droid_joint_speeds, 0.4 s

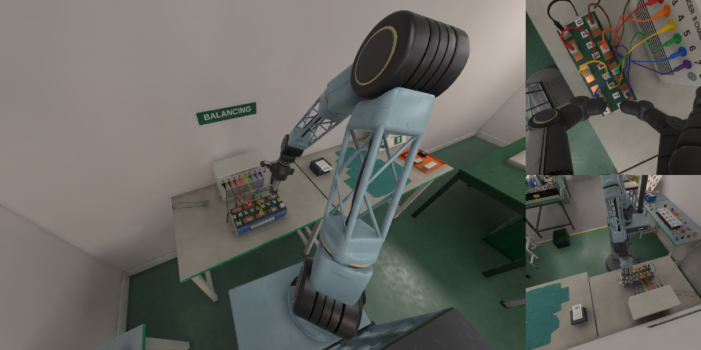R joints 42 24 30 126 9 29 2, 585 -69 259, 13 25 -96, 91 -41 2, 19, tips 0 -23 158, 30 125 157, 0 20 160, -30 124 157. Torso joints 601. Camera 17 177 955, 67 -23 -71, -33 -94 0

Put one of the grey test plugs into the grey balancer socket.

[-0.58, -0.03, -0.13, -0.05, -0.11, -0.05, 0.52, 0.87, 0.000, 0.000, 0.000, 0.000, 0.000, 0.000, 0.000, 0.000, 0.000, 0.000, 0.000, 0.000, 0.000]
